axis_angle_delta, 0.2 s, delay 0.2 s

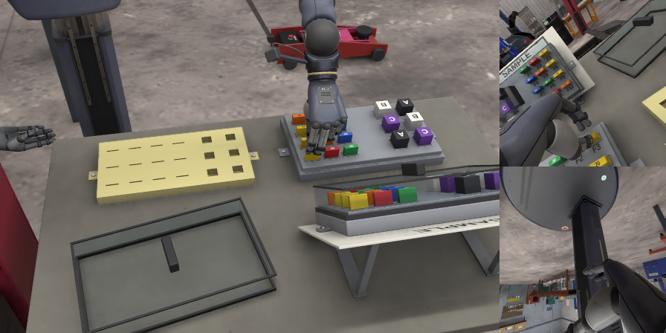R 60 -171 684, 5 98 20, -58 19 -80, 96, tips 15 -12 123, 21 106 124, 4 106 125, -13 107 122, -28 104 102. L 585 438 944, 2 -7 -100, -99 15 -3, 10, tips 15 -32 124, 24 -58 125, 8 -58 124, -10 -43 56, -22 -42 51. Base. Camera 1304 80 1666, -68 21 -70, 29 96 0

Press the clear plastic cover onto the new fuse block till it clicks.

right position: 0.0 0.0 0.0
left position: 4.1 -8.4 2.5; rotation: 0.33 -0.10 -0.94 21.0; gripper: 2.8; thumb: 0.0 0.7 0.0; index: 0.0 -1.0 0.0; middle: -0.1 -1.0 0.0; ring: 0.0 0.3 0.6; little: 0.0 0.3 0.4
base: 0.0 0.0 0.0
